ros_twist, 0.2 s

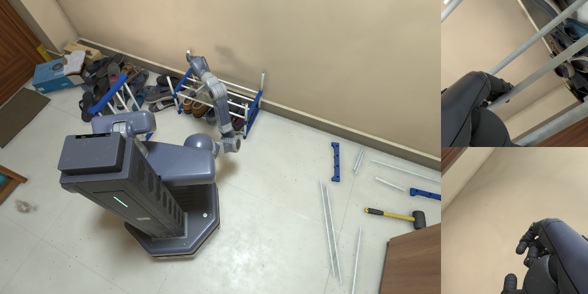R 558 -171 680, 74 41 -54, 47 26 84, 18, tips 17 24 107, 17 70 108, 6 44 74, -10 40 66, -21 39 60. L 526 281 274, 52 85 0, -85 52 0, 80, tips 15 -2 124, 21 -102 125, 5 -93 126, -12 -97 121, -28 -95 107. Base. Camera -408 -313 1586, 48 2 -88, -6 -100 -5

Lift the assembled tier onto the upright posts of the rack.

right_twist: {linear: {x: 0.000, y: 0.000, z: 0.000}, angular: {x: 0.00, y: 0.00, z: 0.00}}
right_gripper: {position: 0.018}
right_thumb: {thumb_x: 0.000, thumb_y: 0.000, thumb_z: 0.000}
right_index: {index_x: 0.000, index_y: 0.000, index_z: 0.000}
right_middle: {middle_x: 0.000, middle_y: 0.000, middle_z: 0.000}
right_ring: {ring_x: 0.000, ring_y: 0.000, ring_z: 0.000}
right_little: {little_x: 0.000, little_y: 0.000, little_z: 0.000}
left_twist: {linear: {x: -0.002, y: 0.003, z: 0.020}, angular: {x: 0.00, y: 0.00, z: 0.00}}
left_gripper: {position: 0.066}
left_thumb: {thumb_x: 0.000, thumb_y: 0.000, thumb_z: 0.000}
left_index: {index_x: 0.000, index_y: 0.000, index_z: 0.000}
left_middle: {middle_x: -0.002, middle_y: 0.005, middle_z: -0.003}
left_ring: {ring_x: 0.000, ring_y: 0.000, ring_z: 0.000}
left_little: {little_x: 0.000, little_y: 0.000, little_z: 0.000}
cmd_vel: {linear: {x: 0.000, y: 0.000}, angular: {z: 0.00}}
